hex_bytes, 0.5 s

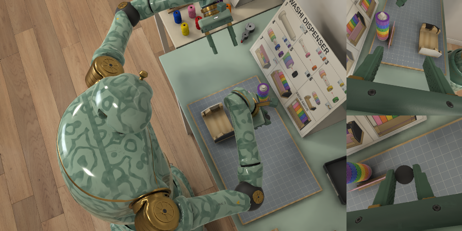R 140 1360 575, 46 88 10, 21 0 -98, 29. L 14 1271 818, 30 57 -77, -93 -1 -37, 66. Base. Camera 1469, -12 91 40, 99 13 0

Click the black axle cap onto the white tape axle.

88946569B7F580B804DE4800800800800800800666800800800
